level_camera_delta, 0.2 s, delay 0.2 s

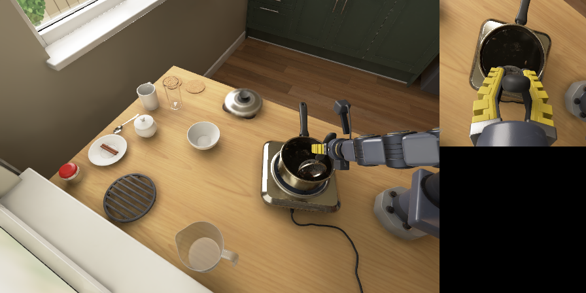R 270 488 327, 0 82 57, 100 0 1, 17. Camera 760, 0 82 57, 100 1 0

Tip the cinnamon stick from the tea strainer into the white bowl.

R500496516502500500488
